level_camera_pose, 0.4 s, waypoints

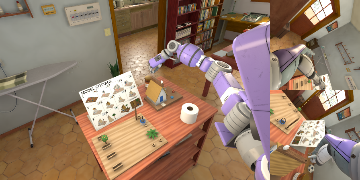R 85 537 895, -17 90 40, -94 -2 -35, 2, tips 16 33 124, 17 55 126, 6 45 63, -10 43 56. L -97 328 73, -23 5 97, 92 -31 23, 96, tips 15 12 123, 21 -106 124, 4 -106 125, -13 -107 122. Base. Camera 1597, -4 61 79, 100 7 0
R521634474483590540406498465002t500500500i500500500m500500500r500500500 L476582268477505597592469523096t500500500i500500500m500500500r500500500 B500500500

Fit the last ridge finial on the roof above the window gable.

R522639478485590541405498469000t502511497i501489496m500500501
